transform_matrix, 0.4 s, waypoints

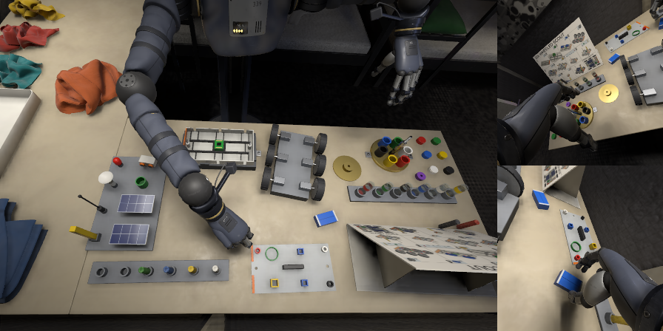R 727 -148 58, 0 0 -100, 76 65 -1, 48, tips 15 15 124, 24 78 125, 6 78 125, -10 40 66, -21 39 60. L 429 354 253, 0 0 -100, -100 0 0, 96, tips 15 12 123, 21 -106 124, 4 -106 125, -13 -107 122, -28 -104 102. Base. Camera 864 -182 744, -44 15 -89, 20 98 6
right matrix: -0.651 0.759 -0.004 0.727 0.759 0.651 -0.004 -0.148 0.000 -0.006 -1.000 0.058; gripper: 0.048; thumb: 0.015 0.015 0.124; index: 0.024 0.078 0.125; middle: 0.006 0.078 0.125; ring: -0.010 0.040 0.066; little: -0.021 0.039 0.060
left matrix: 0.000 -1.000 -0.001 0.429 -1.000 0.000 0.000 0.354 0.000 0.001 -1.000 0.253; gripper: 0.096; thumb: 0.015 0.012 0.123; index: 0.021 -0.106 0.124; middle: 0.004 -0.106 0.125; ring: -0.013 -0.107 0.122; little: -0.028 -0.104 0.102
base: 0.000 0.000 0.000

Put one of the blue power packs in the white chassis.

right matrix: -0.651 0.759 0.000 0.727 0.759 0.651 -0.005 -0.149 -0.004 -0.004 -1.000 0.039; ring: -0.010 0.041 0.066
left matrix: 0.000 -1.000 0.000 0.429 -1.000 0.000 0.000 0.354 0.000 0.000 -1.000 0.253
